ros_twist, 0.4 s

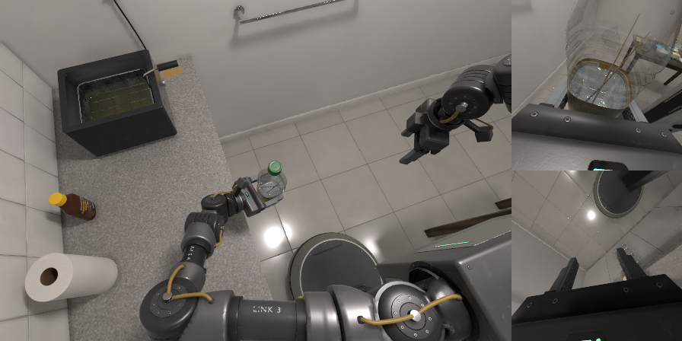R 368 -2 341, 0 0 -100, -82 57 0, 71. L 437 319 125, 15 -93 -34, -99 -17 1, 77. Camera 218 468 915, 34 -14 -93, -33 -94 2

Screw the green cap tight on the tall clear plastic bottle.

right_twist: {linear: {x: 0.000, y: 0.000, z: 0.000}, angular: {x: 0.00, y: 0.00, z: 0.00}}
right_gripper: {position: 0.071}
left_twist: {linear: {x: 0.042, y: 0.232, z: -0.006}, angular: {x: 0.01, y: 0.00, z: 0.23}}
left_gripper: {position: 0.068}
